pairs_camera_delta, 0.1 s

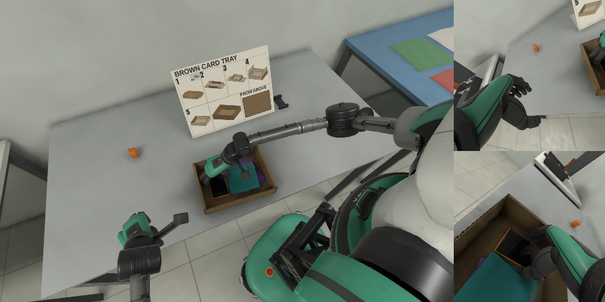R -39 116 843, 4 52 86, -96 26 -12, 62, tips 14 10 124, 24 87 125, 7 87 125, -10 42 57, -22 41 51. L -209 229 596, 5 52 85, 69 61 -40, 60, tips 15 -9 124, 21 -84 125, 4 -84 125, -13 -85 122, -28 -87 109. Base. Camera 1601, -4 -51 -86

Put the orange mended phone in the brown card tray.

R: position x=+2 y=+0 z=+1 rotation rx=-0.1 ry=-0.1 rz=+0.2 grip=+5 thumb thumb_x=+0 thumb_y=-6 thumb_z=+0 index index_x=+0 index_y=+2 index_z=+0 middle middle_x=+0 middle_y=+3 middle_z=+0 ring ring_x=+0 ring_y=-2 ring_z=+5 little little_x=+1 little_y=-2 little_z=+6 | L: position x=+0 y=+0 z=+0 grip=+1 thumb thumb_x=+0 thumb_y=+0 thumb_z=+0 index index_x=+0 index_y=-1 index_z=+0 middle middle_x=+0 middle_y=+0 middle_z=+0 ring ring_x=+0 ring_y=-1 ring_z=+0 little little_x=+0 little_y=+0 little_z=+0 | base forward=+0 left=+0 turn_left=+0.0
